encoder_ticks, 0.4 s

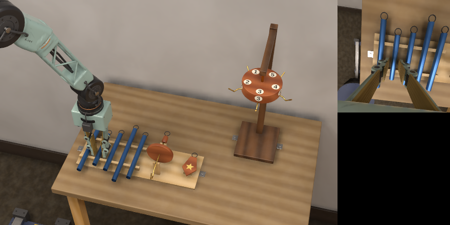R joints 30 57 99 0 24 -30, 719 -404 764, 0 0 -100, 0 -100 0, 32. Torso joints 166. Camera -459 -1065 2414, 64 21 -74, 27 -96 -3
2393,2693,3178,2043,2323,1708,32,166

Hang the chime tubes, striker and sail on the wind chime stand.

2394,2693,3180,2046,2320,1702,0,166
